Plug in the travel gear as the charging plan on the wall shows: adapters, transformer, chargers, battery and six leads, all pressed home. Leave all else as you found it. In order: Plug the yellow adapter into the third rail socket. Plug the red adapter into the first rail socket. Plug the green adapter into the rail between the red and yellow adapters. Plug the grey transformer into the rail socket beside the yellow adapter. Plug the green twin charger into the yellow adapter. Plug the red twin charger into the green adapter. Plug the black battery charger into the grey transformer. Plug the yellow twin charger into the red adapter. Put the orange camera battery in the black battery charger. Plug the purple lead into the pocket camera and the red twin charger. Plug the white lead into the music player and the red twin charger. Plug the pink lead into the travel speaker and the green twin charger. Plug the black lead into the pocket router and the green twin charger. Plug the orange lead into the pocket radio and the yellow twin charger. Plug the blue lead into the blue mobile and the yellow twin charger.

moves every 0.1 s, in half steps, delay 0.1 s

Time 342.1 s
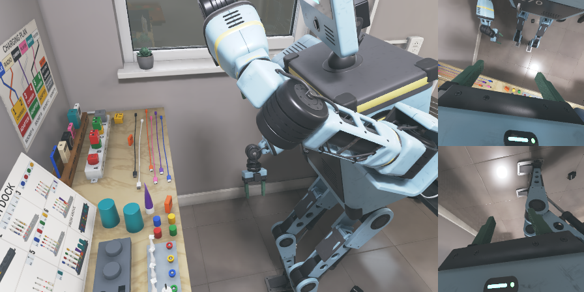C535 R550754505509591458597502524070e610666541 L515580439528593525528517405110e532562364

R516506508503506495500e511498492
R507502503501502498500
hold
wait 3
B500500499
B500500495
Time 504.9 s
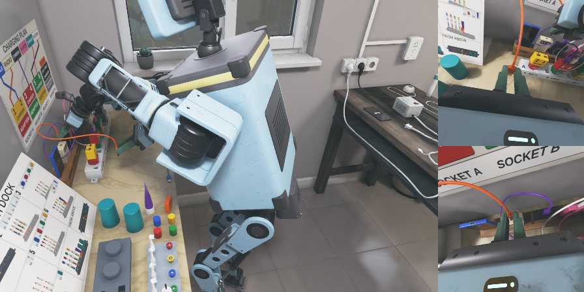C535 R349656483431571484477500597010e447628540 L413653459416550481478500598015e417569438

R499508497
R500512496502500501500
R500510496502500501500
R500510496501500503500
R500510496
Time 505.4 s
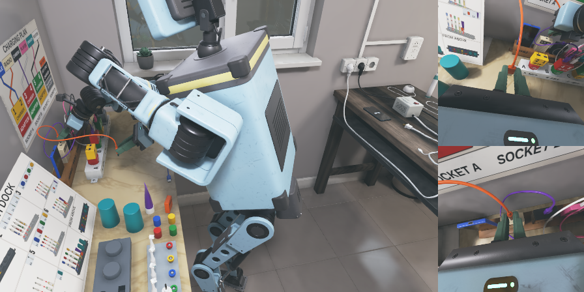C535 R349659482430570485478499597010e448630539 L413653459416550481478500598015e417569438

R501512498
R500512500
R499512502
R499514502
R499518502
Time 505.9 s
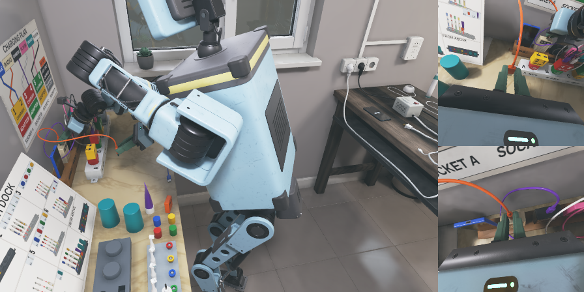C535 R349661482429569485477499597010e448631539 L413653459416550481478500598015e417569438

R501520503
R502524501
R499526502
R499530502
R499528502
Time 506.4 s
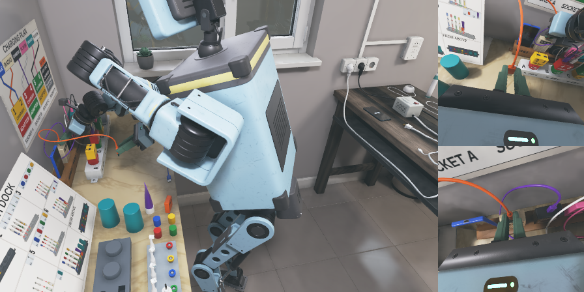C535 R349663482428568484477499597010e449632539 L413653459416550481478500598015e417569438

R501532503
R499534502 L497500501
R499538502
R497502501501500498500 L496502500
R497502501
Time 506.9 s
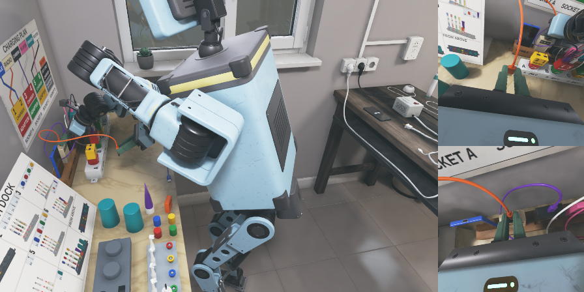C535 R350663482427567484477498597010e449633540 L413653459416550481478500598015e417570438

hold
hold
hold
hold
hold
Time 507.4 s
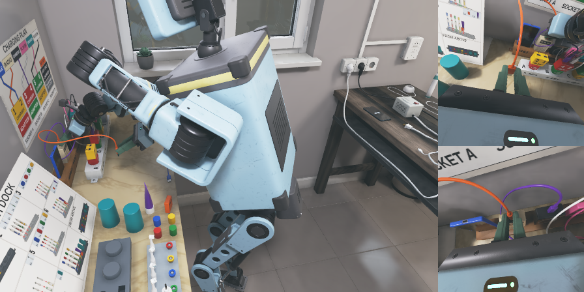C535 R349663482428567484477498597010e449632539 L413653459416550481478500598015e417569438

hold
hold
R500504500500500500510
R500502500500500500509
hold
R498498499
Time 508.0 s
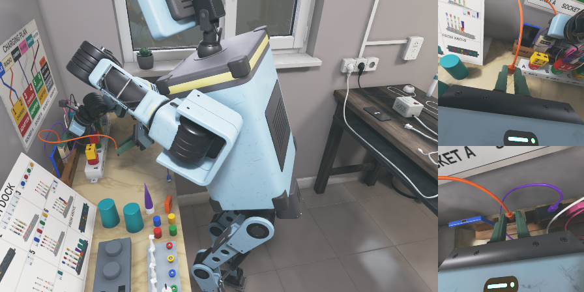C535 R349663482428567484477498597020e449632539 L412653459416550481478500598015e417569438

hold
R500500500
R502498501
R505494503
R512484503
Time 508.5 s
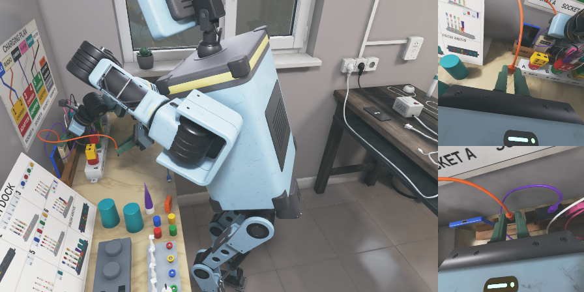C535 R349663482428567484477498597019e449632540 L413653459416550481478500598015e417569438

R518474504
R532464507
R547456509
R562452514
R574452518
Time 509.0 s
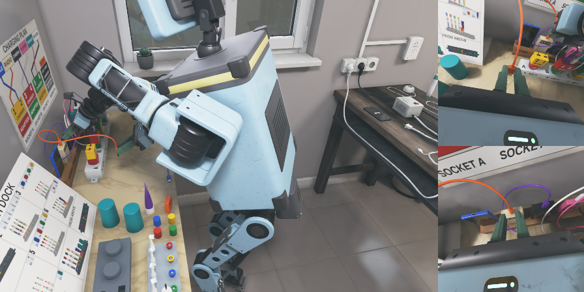C535 R358653484428567484477498597019e452631548 L412653459416550481478500598015e417569438

R583454520
R589458523503498499500
R589466536512496497500
R581478553525492494500
R572492572541484489500 L494500504
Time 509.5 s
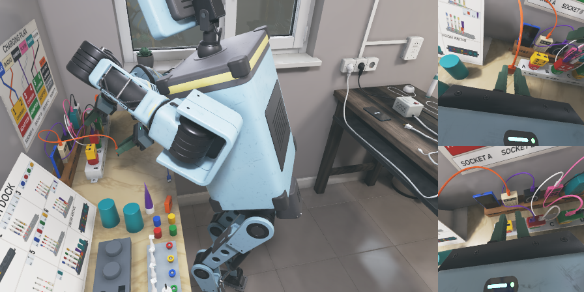C535 R383642493429569488474490596019e459629563 L413653459416550481478500598015e417569438

R565508591556476485500 L480500513
R560518607568470479500e530442561 L461500526
R555526616572468475500e533440556 L439502539
R554528619572466470500 L419506552e483514481
R554530619570464465500 L402510561e476534480
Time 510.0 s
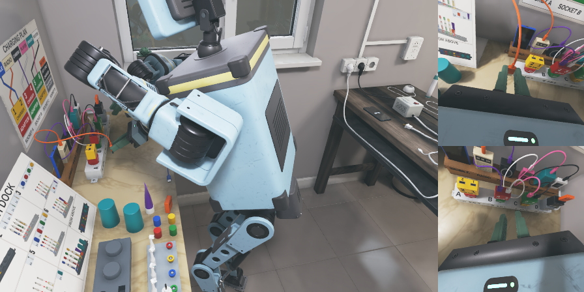C535 R397646518440579514450450570019e468615579 L402653466416550481478500597015e415570435

R554530619567464459500 L399512562e474548481
R554526617562464454500 L410510557e481544489
R556528618560464449500 L430514544e489538499
R555526616557464447500 L454508531
R554526613551466445500 L475506519
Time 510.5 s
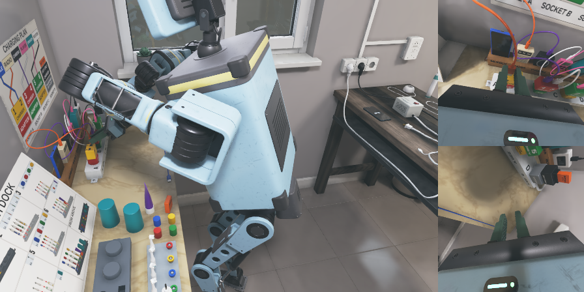C535 R413654554465580549411456508019e479606588 L378657480416551480477500597015e411580433

R556526614546468442500
R552526605538474449500 L497500501
R543524590528482460500
R533520569518488473500
R523514549508494484500
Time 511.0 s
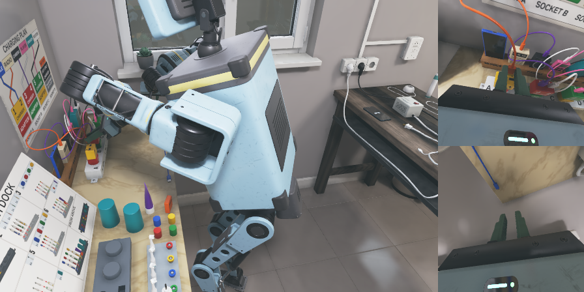C535 R424660578483572568402495481019e489604594 L377657481416551481478500598015e411581433

R514508527503498493500
R505502509
hold
hold
L501502503
L502506505499500502500
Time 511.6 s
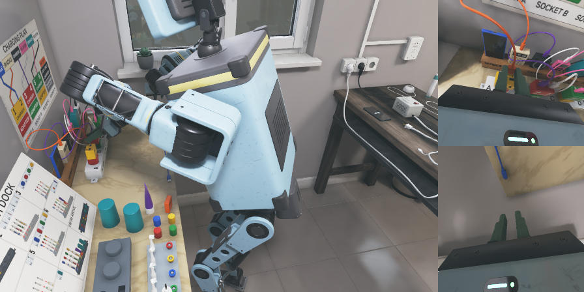C535 R426662583485571569402500479019e491604595 L377657481416550481478500597015e411581433

L503508508e499518506
L502506510e496522503
L502506510498498499500e498520504
L503506508e500516504
L504510506e500514504
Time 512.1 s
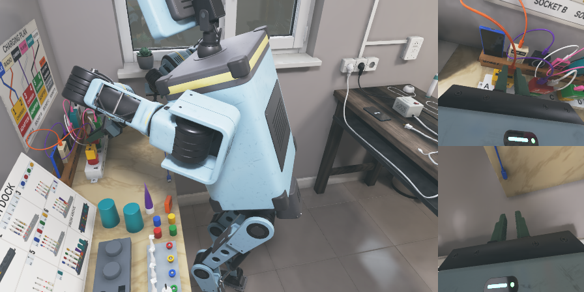C535 R426662583485571569402500479019e491604595 L377658483416550479477501597015e411585435

L501510503e499512502
L500510500
L500510500
L500514500
L502514501
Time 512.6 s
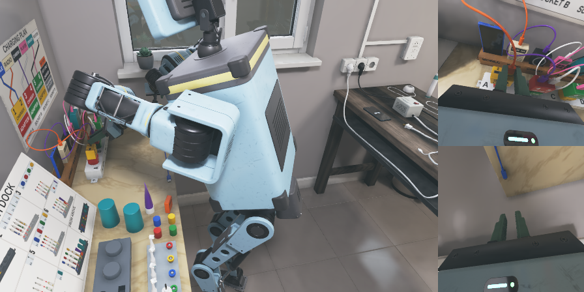C535 R426662583485571569402500479019e491604595 L377661484416549479477501597015e411588435

L502516501
L502518501
L502520501
L502524501
L500526500
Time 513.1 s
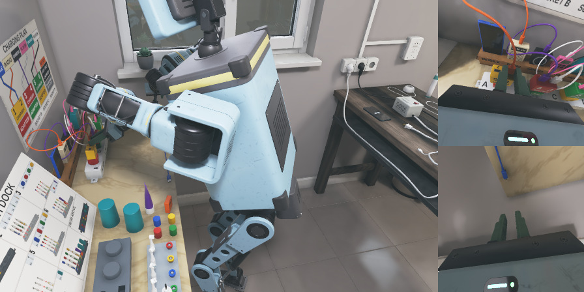C535 R427662583485571569402500479019e491604595 L377663484415548479476501597015e411590436

L502526501
L497502501500500500500
L500502500500502496500
hold
R500498500
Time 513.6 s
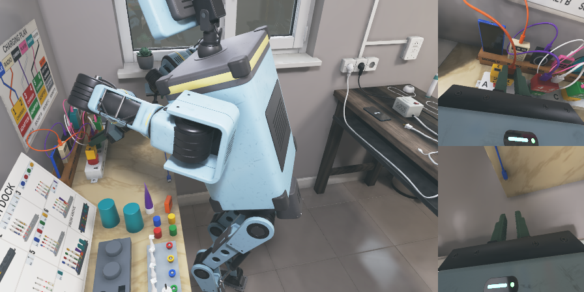C535 R426662583485571569402500479019e491604595 L377663484415548479477502597015e411590436

L499502502503500499500
hold
L501502503501500498500
L502504501502500496500
L502506501
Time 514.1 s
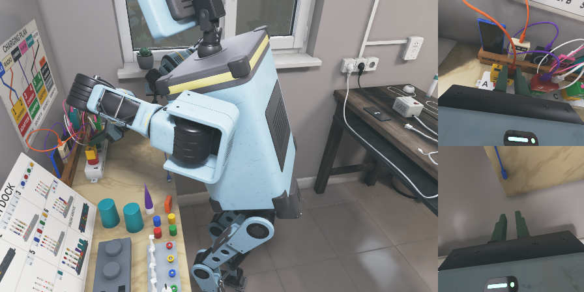C535 R426662583485571569402500479019e491604595 L377663484415549479476501597015e411590436

hold
hold
L500500500500500500500
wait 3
R500508504 L500500500500500500510
R497520512 L500500500500500500504
R495538520
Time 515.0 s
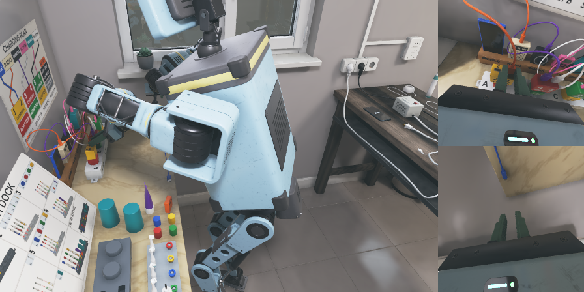C535 R426663584485571569402500479019e491604595 L377663484415549479476501597025e411590436

R493550523
R492556525 L504500502501500498500
R493552523 L512496503
R496540518 L522486504499502497500
R497528510 L533478505494504495500
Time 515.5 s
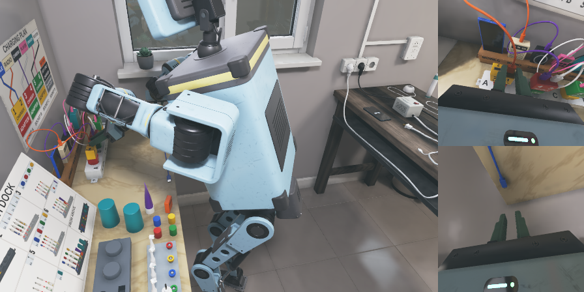C535 R424676590486571569402500479019e491609594 L379662484416550479476501597019e411588436

L547478498485506486500
R500504500 L562488490473510474500
L577504479459516460500
L586516473447524448500
L593524467444532437500
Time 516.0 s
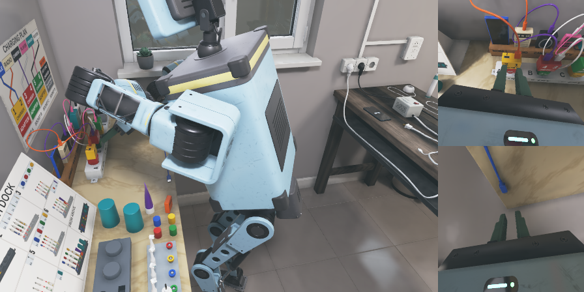C535 R424679591485571569402500479019e491610594 L398660481430566472495535594019e412584436

L597530465444536431500
L601534462448540428500
L602532463454542425505
L601532465464546423500
L601532466469548421500
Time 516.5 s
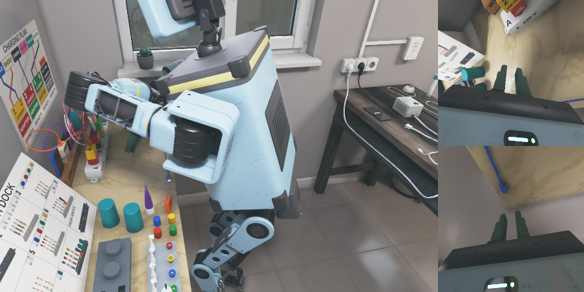C535 R424678591485571569402500479019e491610594 L422667473464584459553554565024e410590433

L601532466477548422500
L601530466484546423500
L591528468489538435500
L578524476496528449500
L557518483500518469500
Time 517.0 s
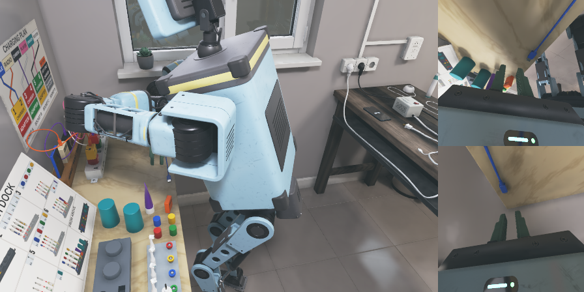C535 R424678591485571569402500479019e491610594 L448675464504588452596510527024e408605428

L537512489499510484500
L519508493
hold
hold
hold
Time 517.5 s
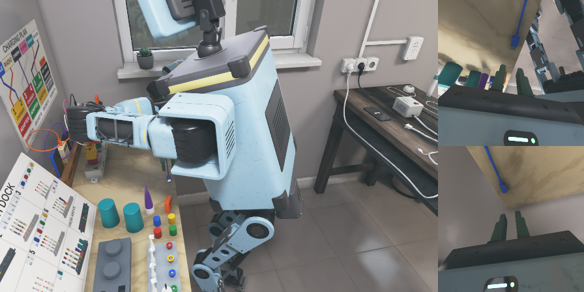C535 R424678591485571569402500479019e491610594 L455678462511587451598499521024e408608428

R503508495 L497508505500498500500
R503518488 L496518513
R507530481500498500500 L493532523500498500500
R509538478 L491540527
R507540481 L493542523501498503500
R504536487 L495540515
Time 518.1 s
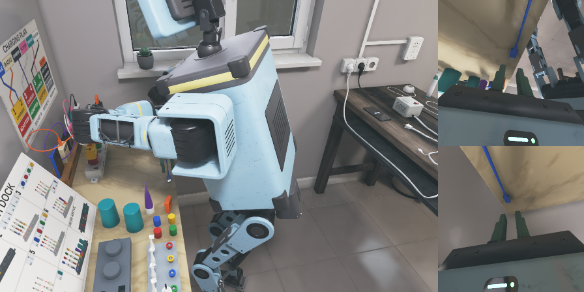C535 R426685587485571569402500478019e489614592 L453685467512586451597499522024e411613432

R502528496 L497532507500498500500
R501522503 L500524500
R501516503 L501518498
R499512502 L501512498
hold
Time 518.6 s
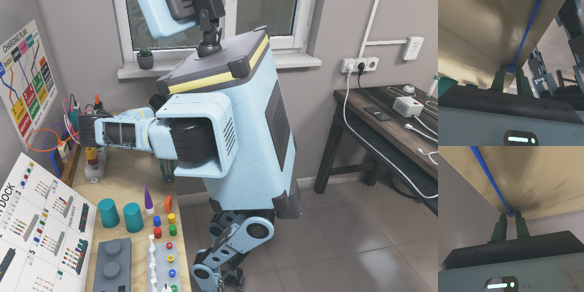C535 R426692586485571569402500478019e488617591 L453692468512586451597500524024e412616433

L500502500
hold
hold
R500502500500500500481 L500502500500500500476
hold
hold
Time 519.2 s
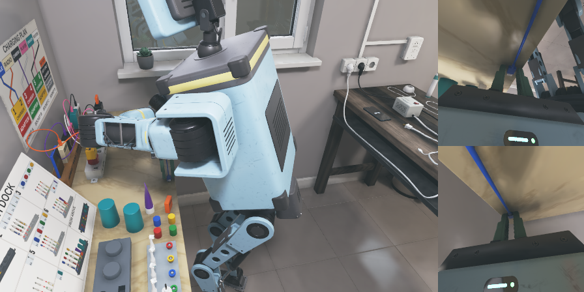C535 R426692586484571569402500478011e488617591 L453692468512586451597500524015e412616433

hold
R503496499 L502496501e499492502
R503486499 L502488501e497486501
R499468497 L499470502
R500450496 L498452504
